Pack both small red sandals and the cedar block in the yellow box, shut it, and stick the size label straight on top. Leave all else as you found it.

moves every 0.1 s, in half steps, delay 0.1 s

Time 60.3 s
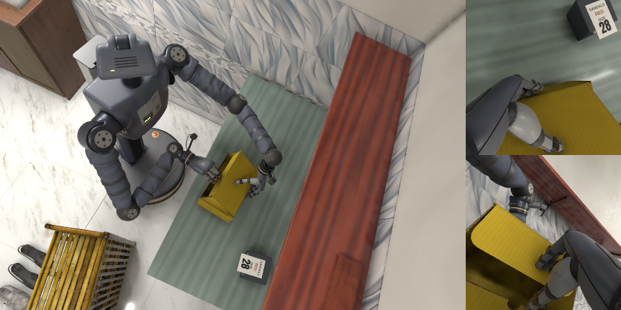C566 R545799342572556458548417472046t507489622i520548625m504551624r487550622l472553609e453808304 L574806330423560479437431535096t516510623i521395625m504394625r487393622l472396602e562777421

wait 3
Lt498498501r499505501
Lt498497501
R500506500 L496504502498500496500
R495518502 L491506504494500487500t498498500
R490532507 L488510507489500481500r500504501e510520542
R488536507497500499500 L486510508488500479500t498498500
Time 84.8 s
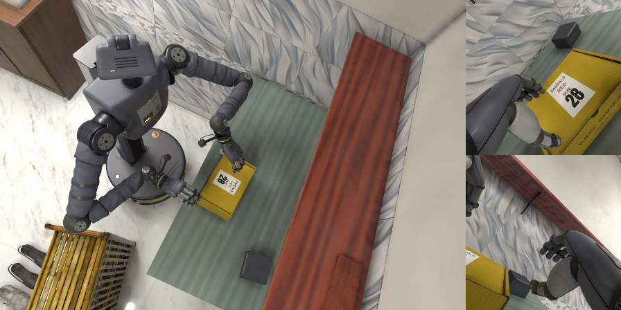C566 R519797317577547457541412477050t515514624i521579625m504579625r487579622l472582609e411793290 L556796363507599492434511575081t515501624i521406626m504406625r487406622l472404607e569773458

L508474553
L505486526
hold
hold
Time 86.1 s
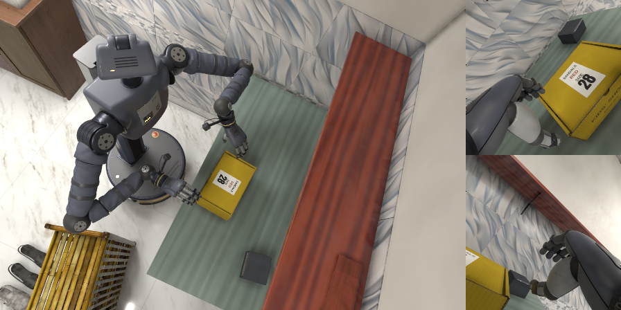C566 R519797318577547457541412477050t515514624i521579625m504579625r487579622l472582609e411794290 L558791372507599493434510575080t515501624i521406626m504406625r487406622l472404607e569771466

hold
hold
hold
hold
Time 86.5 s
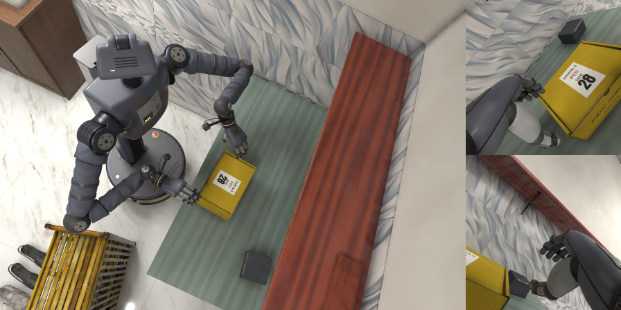C566 R519797318577547457541412477050t515514624i521579625m504579625r487579622l472582609e411794290 L558791372507599493434510575080t515501624i521406626m504406625r487406622l472404607e569771466

hold
hold
hold
hold
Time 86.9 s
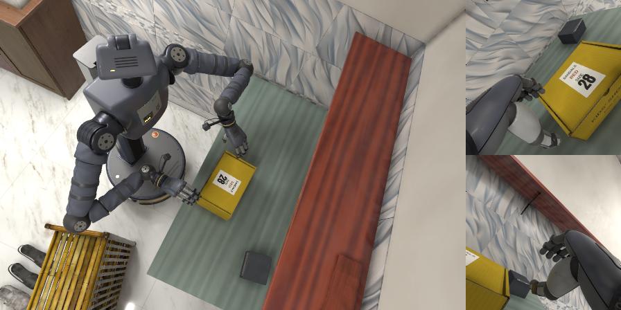C566 R519797318577547457541412477050t515514624i521579625m504579625r487579622l472582609e411794290 L558791372507599493434510575080t515501624i521406626m504406625r487406622l472404607e569771466

done
